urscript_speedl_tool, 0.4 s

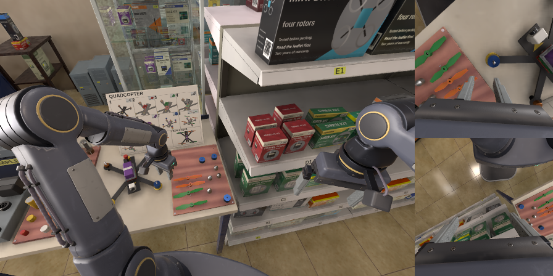R 276 397 200, 0 100 0, -97 0 23, 110. L -173 637 412, 0 100 0, -88 0 47, 40. Base. Camera 702, 0 72 70, 100 0 0

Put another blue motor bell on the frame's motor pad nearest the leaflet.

speedl(in_tool([-0.001, -0.001, 0.000, 0.00, 0.00, 0.00]), a=5) # right
rq_move(0) # right
speedl(in_tool([-0.246, -0.109, 0.000, 0.00, 0.01, 0.14]), a=5) # left
rq_move(162) # left
set_base([0.000, 0.000, 0.000])
